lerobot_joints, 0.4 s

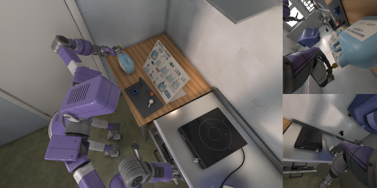R joints 114 51 -35 112 -109 115 -136, 490 -248 1157, 0 0 -100, 100 0 0, 96, tips 15 -12 123, 21 106 124, 4 106 125, -13 107 122. L joints 93 140 -118 105 49 67 -55, 208 602 1012, 82 57 3, -57 82 -6, 0, tips 18 -35 106, 19 -54 108, 7 -43 69, -10 -41 61. Torso joints 374. Base. Camera 439 -257 1870, -6 46 -88, 100 5 -5
{"right_j1.pos": 113.6, "right_j2.pos": 51.3, "right_j3.pos": -34.8, "right_j4.pos": 112.1, "right_j5.pos": -109.2, "right_j6.pos": 115.1, "right_j7.pos": -136.5, "right_grip.pos": 100, "right_thumb_x.pos": 14.9, "right_thumb_y.pos": -12.0, "right_thumb_z.pos": 123.1, "right_index_x.pos": 21.1, "right_index_y.pos": 105.6, "right_index_z.pos": 124.2, "right_middle_x.pos": 3.9, "right_middle_y.pos": 106.3, "right_middle_z.pos": 125.3, "right_ring_x.pos": -12.5, "right_ring_y.pos": 106.7, "right_ring_z.pos": 121.6, "left_j1.pos": 93.4, "left_j2.pos": 139.6, "left_j3.pos": -117.9, "left_j4.pos": 104.7, "left_j5.pos": 49.0, "left_j6.pos": 66.9, "left_j7.pos": -54.6, "left_grip.pos": 0, "left_thumb_x.pos": 17.7, "left_thumb_y.pos": -35.3, "left_thumb_z.pos": 106.2, "left_index_x.pos": 18.8, "left_index_y.pos": -54.3, "left_index_z.pos": 107.8, "left_middle_x.pos": 6.6, "left_middle_y.pos": -43.5, "left_middle_z.pos": 69.1, "left_ring_x.pos": -9.9, "left_ring_y.pos": -41.4, "left_ring_z.pos": 61.0, "t1.pos": 373.5, "forward.pos": 0.0, "left.pos": 0.0, "turn_left.pos": 0.0}

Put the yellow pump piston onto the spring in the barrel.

{"right_j1.pos": 113.6, "right_j2.pos": 51.3, "right_j3.pos": -34.8, "right_j4.pos": 112.1, "right_j5.pos": -109.2, "right_j6.pos": 115.1, "right_j7.pos": -136.5, "right_grip.pos": 100, "right_thumb_x.pos": 14.9, "right_thumb_y.pos": -12.0, "right_thumb_z.pos": 123.1, "right_index_x.pos": 21.1, "right_index_y.pos": 105.6, "right_index_z.pos": 124.3, "right_middle_x.pos": 3.9, "right_middle_y.pos": 106.3, "right_middle_z.pos": 125.3, "right_ring_x.pos": -12.6, "right_ring_y.pos": 106.7, "right_ring_z.pos": 121.6, "left_j1.pos": 91.3, "left_j2.pos": 139.6, "left_j3.pos": -116.8, "left_j4.pos": 105.0, "left_j5.pos": 48.0, "left_j6.pos": 64.5, "left_j7.pos": -55.5, "left_grip.pos": 0, "left_thumb_x.pos": 18.0, "left_thumb_y.pos": -36.6, "left_thumb_z.pos": 105.8, "left_index_x.pos": 19.6, "left_index_y.pos": -51.8, "left_index_z.pos": 107.3, "left_middle_x.pos": 6.5, "left_middle_y.pos": -43.5, "left_middle_z.pos": 68.9, "left_ring_x.pos": -9.9, "left_ring_y.pos": -41.4, "left_ring_z.pos": 61.5, "t1.pos": 373.5, "forward.pos": 0.1, "left.pos": 0.1, "turn_left.pos": 0.0}
